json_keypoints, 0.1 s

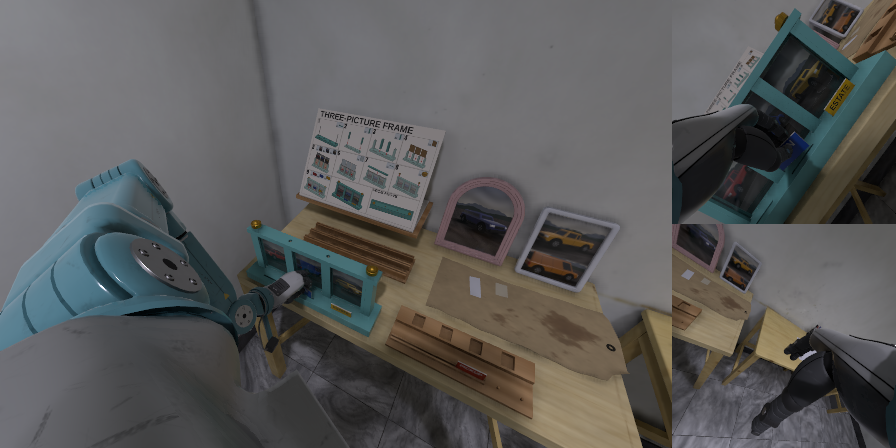R 396 -334 343, 0 0 -100, 100 0 0, 96, tips 15 -12 123, 21 106 124, 4 106 125. L 311 474 60, 43 27 -86, -88 -10 -47, 0, tips 17 -53 119, 23 -66 125, 4 -64 126. Base. Head 51 39. Camera 100 66 665, 49 60 -63, 77 -64 0
{"right": {"points": [395.5, -333.8, 463.4, 337.8, -334.0, 343.2, 453.8, -333.8, 343.5], "thumb": [15.1, -12.0, 123.1], "index": [21.2, 105.6, 124.2], "middle": [4.1, 106.3, 125.3]}, "left": {"points": [259.2, 442.1, 163.2, 302.1, 473.3, 55.1, 319.7, 475.4, 64.5], "thumb": [17.4, -52.8, 118.8], "index": [23.0, -65.7, 125.1], "middle": [4.1, -64.2, 125.8]}, "base": [0.0, 0.0, 0.000], "head": [0.883, 0.688]}

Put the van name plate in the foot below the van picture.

{"right": {"points": [395.6, -333.9, 463.3, 337.9, -334.0, 343.2, 453.9, -333.9, 343.4], "thumb": [15.0, -12.0, 123.1], "index": [21.2, 105.6, 124.3], "middle": [4.0, 106.3, 125.3]}, "left": {"points": [257.8, 439.6, 159.8, 303.6, 470.7, 52.9, 320.8, 474.1, 63.1], "thumb": [18.2, -56.6, 116.3], "index": [22.6, -61.7, 124.1], "middle": [4.5, -61.6, 124.8]}}
